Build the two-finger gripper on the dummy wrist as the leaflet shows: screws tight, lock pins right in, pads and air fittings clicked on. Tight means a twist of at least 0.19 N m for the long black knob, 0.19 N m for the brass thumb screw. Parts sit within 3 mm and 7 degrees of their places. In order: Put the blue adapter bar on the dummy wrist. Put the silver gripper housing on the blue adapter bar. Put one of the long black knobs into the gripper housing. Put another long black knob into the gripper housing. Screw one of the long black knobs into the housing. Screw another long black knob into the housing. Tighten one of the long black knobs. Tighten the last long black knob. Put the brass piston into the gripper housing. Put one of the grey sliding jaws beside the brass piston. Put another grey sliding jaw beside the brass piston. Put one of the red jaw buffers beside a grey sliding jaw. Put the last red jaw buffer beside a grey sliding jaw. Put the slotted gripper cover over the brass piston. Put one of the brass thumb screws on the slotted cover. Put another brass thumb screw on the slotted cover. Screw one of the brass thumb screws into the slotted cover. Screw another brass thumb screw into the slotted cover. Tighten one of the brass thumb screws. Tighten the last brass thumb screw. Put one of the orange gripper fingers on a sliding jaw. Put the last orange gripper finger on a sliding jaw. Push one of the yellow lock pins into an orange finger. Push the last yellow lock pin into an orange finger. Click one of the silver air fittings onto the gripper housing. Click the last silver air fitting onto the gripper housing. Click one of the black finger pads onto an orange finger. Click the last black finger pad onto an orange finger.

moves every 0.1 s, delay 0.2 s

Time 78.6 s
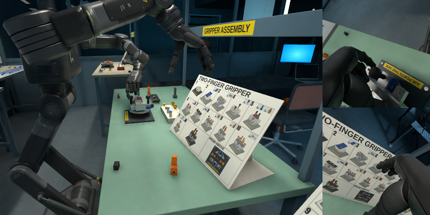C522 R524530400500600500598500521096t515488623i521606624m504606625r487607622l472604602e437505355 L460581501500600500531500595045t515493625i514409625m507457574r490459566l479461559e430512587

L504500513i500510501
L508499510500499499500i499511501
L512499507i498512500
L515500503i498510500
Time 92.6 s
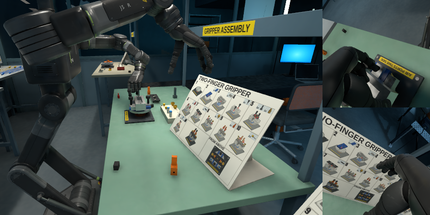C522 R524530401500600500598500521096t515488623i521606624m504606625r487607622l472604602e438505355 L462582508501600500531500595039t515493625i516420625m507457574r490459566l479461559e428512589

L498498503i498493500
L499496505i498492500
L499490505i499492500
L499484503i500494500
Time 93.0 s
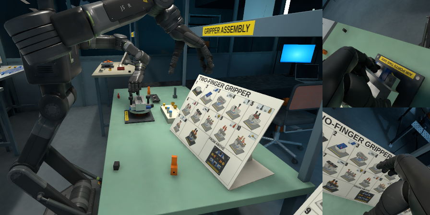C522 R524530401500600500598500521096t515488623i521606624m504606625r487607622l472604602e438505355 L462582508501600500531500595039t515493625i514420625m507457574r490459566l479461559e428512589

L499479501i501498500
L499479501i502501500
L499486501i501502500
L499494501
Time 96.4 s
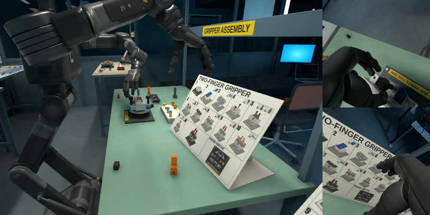C522 R524530401500600500598500521096t515488623i521606624m504606625r487607622l472604602e438505355 L459578494501600500531500595039t515479624i524425625m506425625r490460566l479460559e434510582

L499505500t500503500i500499500m500499500l500501501
L499508500500501500500t499509501m500496501r500500501
L498510500t499503501i500500501m500499501
L499507501t500494500i500507500m500507500
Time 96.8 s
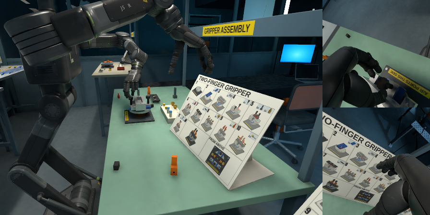C522 R524530401500600500598500521096t515488623i521606624m504606625r487607622l472604602e438505355 L459579494501600500531500595035t515477624i524427625m506427625r490460566l479461559e434509582

Lt500488500i500512500m500512500
L499500501t500488500i500513500m500512500
Lt500499500i500501500m500501500
Lt501491497i499503498m500501498r500500499l500499499
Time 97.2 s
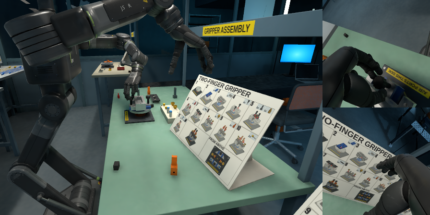C522 R524530401500600500598500521096t515488623i521606624m504606625r487607622l472604602e438505355 L459582494500600500531500595022t515472624i524434626m506434625r490460566l479461560e434511581

Lt503478492i498508496m500507496r500500497l501500497
Lt504469487i498515495m499513494
Li498514495r500500497l501500497
L498499500500512500500t504470487i498516494m499514494r500500497l501500497
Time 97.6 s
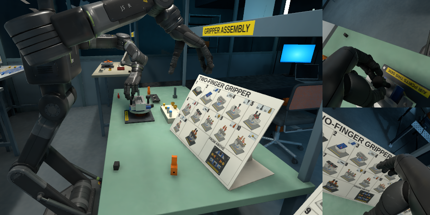C522 R524530401500600500598500521096t515488623i521606624m504606625r487607622l472604602e438505355 L459582494500600500531500595018t515470624i523436625m506437624r490460564l479461558e434511581

L498499500500530500500r500500497
L498499500500546501500r500500497l500500498e520511467
L498499500500551501500t502471488i497516495r500500497l500500498
L497499501500552500500e521502458
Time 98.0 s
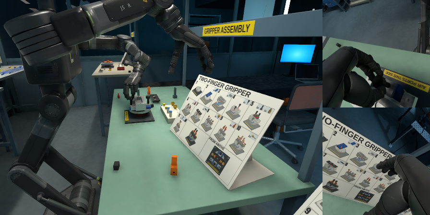C522 R524530401500600500598500521096t515488623i521606624m504606625r487607622l472604602e438505355 L459582494501600500554500584016t517469623i524437625m505438624r491460561l480461555e436513579

L497499501500552500500t500470487m501512495r500499498l500499498
L497499502500541500500
L497499502500522501500
L497499503501507500500t497470487m500511495r499499499l500499499
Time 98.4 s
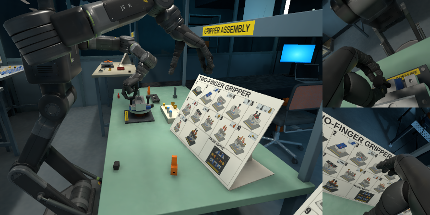C522 R524530400500600500598500521096t515488623i521606624m504606625r487607622l472604602e437505355 L459582494500600500595500531016t519469624i523436625m505439624r491460558l479460552e444515564

hold
Lt495470487r499499499l500499499
Lt497478492i499512496m501507496
L498498502t499493498i500503499m500502499
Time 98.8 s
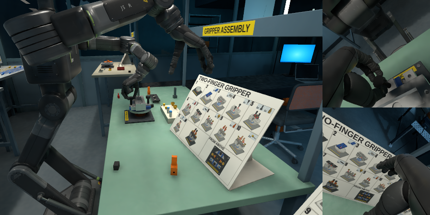C522 R524530401500600500598500521096t515488623i521606624m504606625r487607622l472604602e437505355 L459582494500600500598500521016t519469624i523437625m505439624r490459557l478459551e446516560

Lt501501500i500499500m500499500r500501501l500501501
Lt501501500i500498500m500499500
Lt500501500i500498500m500498500
Lt500501500i500497500m500498500
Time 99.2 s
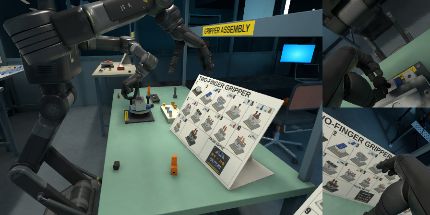C522 R524530401500600500598500521096t515488623i521606624m504606625r487607622l472604602e437505355 L459582494500600500598500521019t519471624i523435625m505438624r490459557l478459552e446516559

Lt499506500i500494500m500493500r500500501l501500501
Lt497507500m501491501r500501503l501501504
Lm501493501r500500506l501501503
Lt497502500r500500505
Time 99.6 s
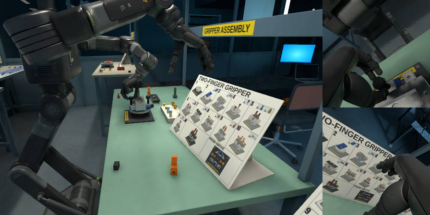C522 R524530401500600500598500521096t515488623i521606624m504606625r487607622l472604602e437505355 L459582494500600500598500521031t518476624i523430625m505431624r490460559l479460553e446516559

Lr500500502l500500502
L499499501500488500500r500500502e496498510
L499500501500469500500r500500502l500500502
L499500501500455499500l500500502e484498538
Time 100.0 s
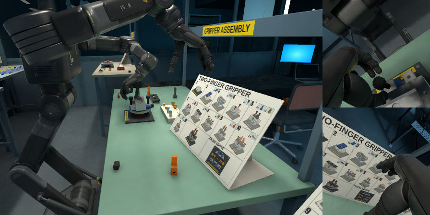C522 R524530401500600500598500521096t515488623i521606624m504606625r487607622l472604602e437505355 L459582494500600500598500521035t515479624i523429625m506428625r490460563l479461556e446516559

L498500501499449500500r500500502
L499499501499449500500l501500502e479493540
L499499501499448500500i501500500
L499498500499461499500t500494500i501506500m501506500
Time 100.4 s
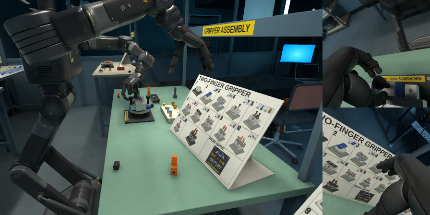C522 R524530401500600500598500521096t515488623i521606624m504606625r487607622l472604602e437505355 L459582494500600501569500573035t515479624i523429625m506428625r490460566l478461558e441515571

L499498500499479500500t500489500i500511500m501512500
L499499500t500489500i500512500m500512500
Lt500499500i500501500m500501500
Lt501490496i499503498m499503497r500500498l500500499
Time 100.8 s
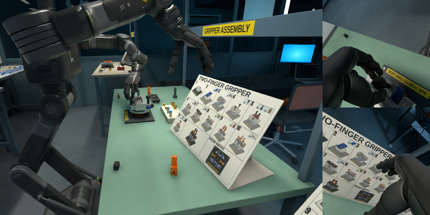C522 R524530401500600500598500521096t515488623i521606624m504606625r487607622l472604602e437505355 L459582494500600500531500595020t515472625i524437626m507436626r490460566l479461559e434512581

Lt502477492i498509496m499508495r500500497l500500497
Lt503468486i497515494m499514493
Lt503470488r500500497l501500497
L498499500500512499500i498516494m500514494r500500497l501499498e505501493
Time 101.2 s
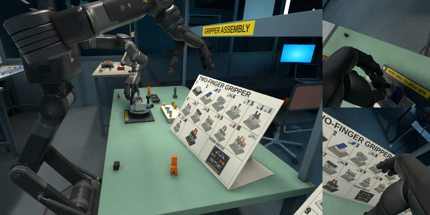C522 R524530401500600500598500521096t515488623i521606624m504606625r487607622l472604602e437505355 L459582494500600500531500595018t516470624i524437625m506437624r490460564l479461558e434512582

L499499500500531499500t502471488l501499498
L498499500500546500500r500500497l500500498e519509469
L498499501500551500500l500500498
L497499501500552500500t496470488m500512495r500499497l500500498e521504458
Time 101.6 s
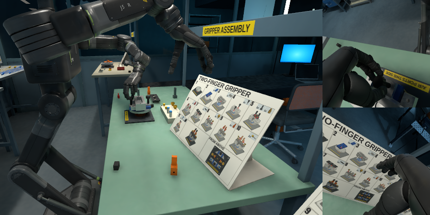C522 R524530401500600500598500521096t515488623i521606624m504606625r487607622l472604602e437505355 L459582494501600500554500584017t519469624i524437625m506438624r490460561l479460555e436513579

L497499502501552500500
L497499502501540500500t493471487i497516494r500499498l500499498
L498499503501521500500
L498499503t490471487r500499498
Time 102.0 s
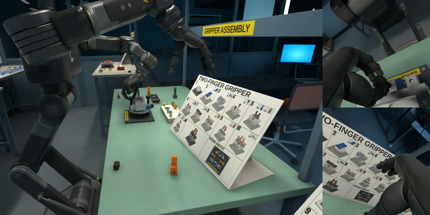C522 R524530400500600500598500521096t515488623i521606624m504606625r487607622l472604602e437504355 L459582494500600499595500531015t523469624i524437625m505439624r490459558l479460553e444516564

hold
Lt488471487i498517494r499499499l500499499
Lt492479492i499512496m500507497l500499500
L498498503t497494498i500504499m500502499r500500501l500500501e502495497
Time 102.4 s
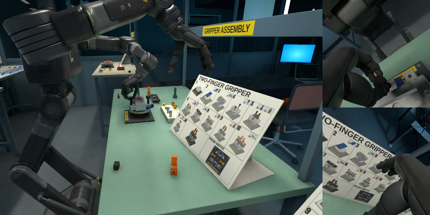C522 R524530401500600500598500521096t515488623i521606624m504606625r487607622l472604602e437504355 L459582494500600499598500521015t524468623i523437625m505440624r490459556l478459551e446516560

Lt500501500i500499500m500499500l500501501
Lt500501500i500498500m501498500
Lt500501500i500498500m500498500
Lt500501500i500497500m500498500r500500499
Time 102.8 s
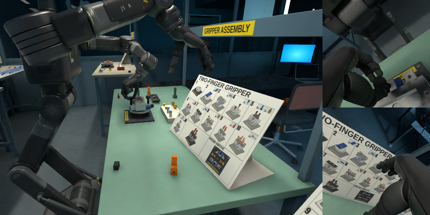C522 R524530401500600500598500521096t515488623i521606624m504606625r487607622l472604602e438505355 L459582494500600500598500521018t524470624i523436625m505439624r490459557l478459552e446515559

Lt498506500i500494500m500493500r500501501l501500501
Lt495508500m501491500r500501502l501502503
Lt494506500r500501506l501501505
Lt494503501m501497501
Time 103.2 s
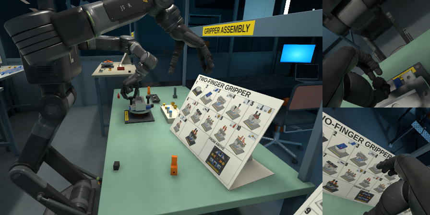C522 R524530401500600500598500521096t515488623i521606624m504606625r487607622l472604602e438505355 L459582495500600500598500521030t522476624i523430625m505431624r490459558l479460553e446515559

L499499500500488500500l500501503
L499500500500469500500i501499500r500500502l500500502
L499500502500455500500t499499500r500500502l500500502e484501537
L499500502499449500500r500500502
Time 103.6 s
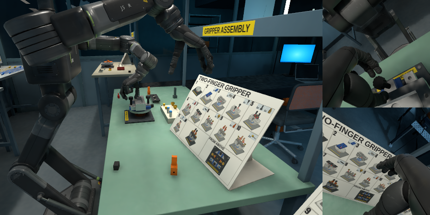C522 R524530400500600500598500521096t515488623i521606624m504606625r487607622l472604602e438505355 L459582494500600501595500530035t516479625i523429625m506428625r490460563l479461557e446515560

L499499501499448499500r500500502l500500502e479492540
L498500500499448500500t499498500
L499498500499461500500t499493500i500505501m500506500
L499498500499480500500t500488500i500511501m500512500
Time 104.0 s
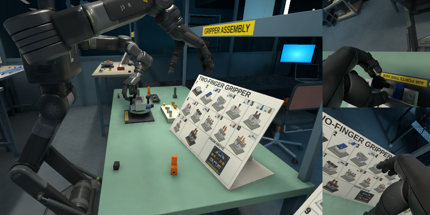C522 R524530401500600500598500521096t515488623i521606624m504606625r487607622l472604602e437505355 L459582495500600501555499583035t516478625i524428625m506428625r490460565l478461559e439515575

L499498500t500489500i500512500m500512500
Lt501495499i499502499m500501499l501500499
Lt502484494i498503497m500503496r500500498l501500498
Lt503472488i498508496m500509494r500500497l501500497
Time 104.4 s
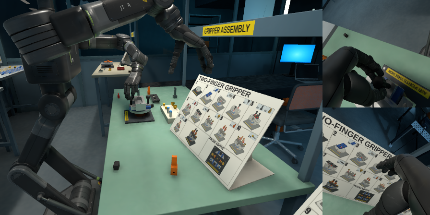C522 R524530401500600500598500521096t515488623i521606624m504606625r487607622l472604602e437505355 L459582494500600500531500595020t515472626i525437626m506437626r490460566l478461560e434512581

Lt504468486i498513495m499513494
Lt504470487r500500497l501500497
L498498499500512500500t504469487i498515495m499514494r500500497e505501493
L498498499500530500500l500500498
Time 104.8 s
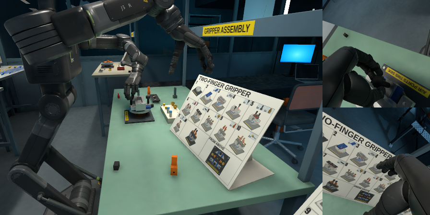C522 R524530401500600500598500521096t515488623i521606624m504606625r487607622l472604602e437505355 L459582495500600500531500595017t515468624i524436625m506436624r490460563l479461557e434512582

L498498499500546500500r500500497l500500498e519509469
L498499500500552500500
L497498501500553500500t498470486m501511495r500499497l500499498e521504458
L496498502500553500500
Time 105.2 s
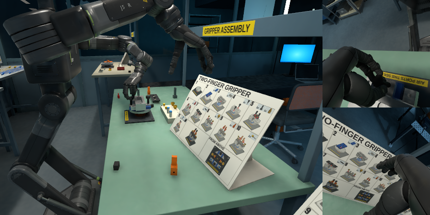C522 R524530400500600500598500521096t515488623i521606624m504606625r487607622l472604602e437505355 L460582494501600500573500568015t522467624i524435625m504439623r491460559l479461554e440515572

L496498503500541501500t490471487i498517494m501509496r499499498l500499498e513497467
L496498503501523501500t487472487r499499499
L496498504t484473487m502507497l500499499
hold
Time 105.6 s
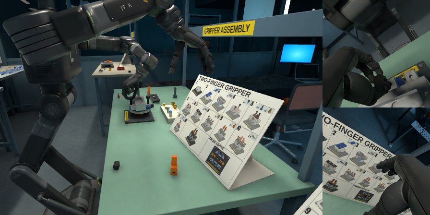C522 R524530400500600500598500521096t515488623i521606624m504606625r487607622l472604602e437504355 L460582493500600499597500524012t528466623i524435625m504441623r490459557l479460552e445516561

Lt482472487r500498499l500499499
Lt490479492i498512497m501505498r500499499
Lt496494498i499503499m500502499r500501500l500501500
L496497504t500501500i500499500m500499500r500501501l500501501
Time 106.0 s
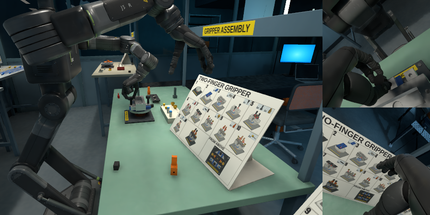C522 R524530400500600500598500521096t515488623i521606624m504606625r487607622l472604602e437504355 L460582493500600499598500522013t527466623i524435625m504441623r490458556l478459551e446515560

Lt500501500i500498500m500498500
Lt500501500i500498500m500497500
Lt500501499i500497500
Lt497508500i500494500m500494500r500501502l501500501
Lt493509501i500494500m501490501r500500504l501501504
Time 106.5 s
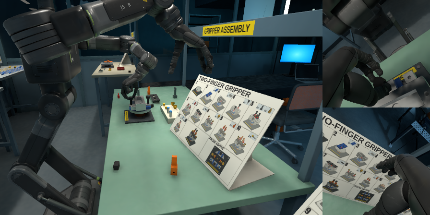C522 R524529401500600500598500521096t515488623i521606624m504606625r487607622l472604602e437504355 L459582495500600500598500521018t527469624i524433625m504438624r490459557l478459552e446515559

Lt491507501i500497500m502491501r500501503l500501503
L499499501t492504501m502495501r500499504
L500494502500499500500t495502500r500500504l501501503
L502485502500497500500t497501500
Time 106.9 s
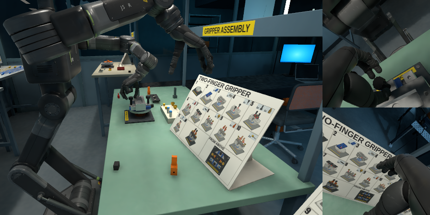C522 R524530401500600500598500521096t515488623i521606624m504606625r487607622l472604602e437504355 L459582494500600500598500521033t521477624i524428625m505429624r490459560l478460555e446515559

L505481502500489499500t498500500
L507482502500480499500t499501500i500499500m500499500r500500502l500500502
L511486503500472500500t499502500i500498500m500498500e494493517
L514489504499469500500e492493520
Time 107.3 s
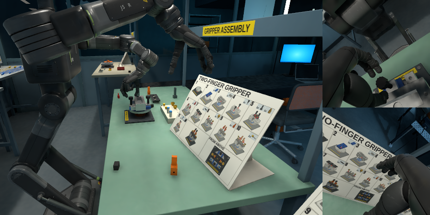C522 R524530401500600500598500521096t515488623i521606624m504606625r487607622l472604602e437504355 L460577495500600500597500526035t516478624i524428625m506428625r490459564l479461558e446513561

L517493504499467500500e492495519
L518496505500467500500
L519498504500467500500t500501500
L518499504500467499500
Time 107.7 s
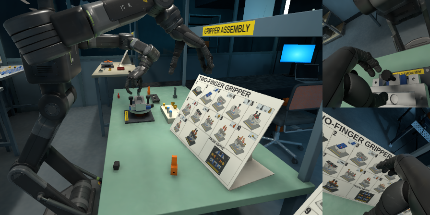C522 R524530401500600500598500521096t515488623i521606624m504606625r487607622l472604602e437505355 L466573496500600500579500562039t515480624i524426625m506426625r490459566l479461559e442511568

L518501504499467499500e491495516
L518501505499468499500
L518502505500468500500
L516504504500470500500
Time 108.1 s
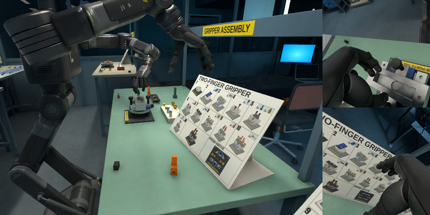C522 R524530401500600500598500521096t515488623i521606624m504606625r487607622l472604602e437505355 L473573497500600500544500590040t515481624i524426625m506426625r490459566l479461559e439510575

L514506503500476500500
L512509503500484499500
L508509502500491499500
hold
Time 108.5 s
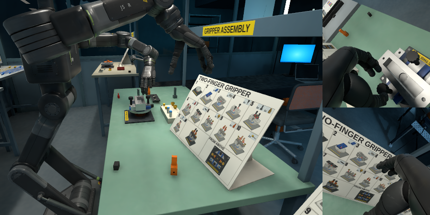C522 R524530401500600500598500521096t515488623i521606624m504606625r487607622l472604602e437504355 L480575499499600500505500600040t515481624i524426625m506426625r490459566l479461559e436508579

hold
hold
L498503501e500499500
L498508501e500501500
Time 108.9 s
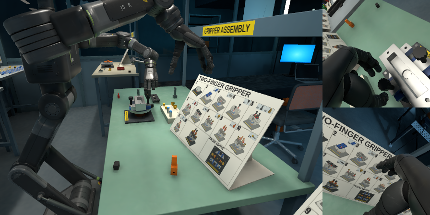C522 R524530401500600500598500521096t515488623i521606624m504606625r487607622l472604602e437504355 L483578499500600500497500600040t515481624i524426625m506426625r490459566l479461559e436509579

Re500500500 L497511501
L498509500t500497500i500502500m500502500
L499505501500499500500t500492500i500507500m500508500
Lt500488500i500511500m500511500
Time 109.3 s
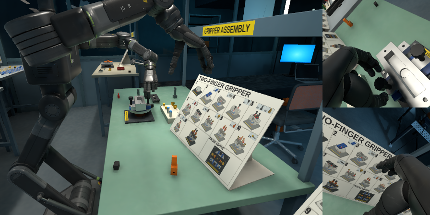C522 R524529401500600500598500521096t515488623i521606624m504606625r487607622l472604602e438505355 L482581499500600500497500600040t515481624i524426625m506426625r490459566l479461559e436509579

L499499501t500489500i500511500m500511500
Lt500495500i500505500m500504500
Lt500494498i499500499m500500499r500500499
Lt502482493i498504497m500506496r500500497l500499498
